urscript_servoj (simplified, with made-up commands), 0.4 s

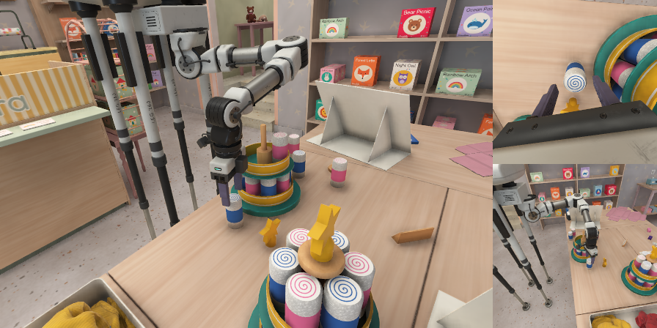R joints -23 94 102 114 91 77 73, 617 -245 871, 0 0 -100, -29 96 0, 66. Torso joints 674. Base. Camera 1027 -643 1274, -58 66 -49, 77 63 -6
servoj([-0.3979, 1.6474, 1.7801, 1.9822, 1.5823, 1.3438, 1.2707])
rq_move(102)
set_torso([0.674])
set_base([0.000, 0.000, 0.0000])

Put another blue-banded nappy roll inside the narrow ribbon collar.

servoj([-0.3875, 1.6125, 1.8317, 1.9666, 1.6324, 1.3104, 1.2755])
rq_move(183)
set_base([0.000, 0.000, 0.0001])
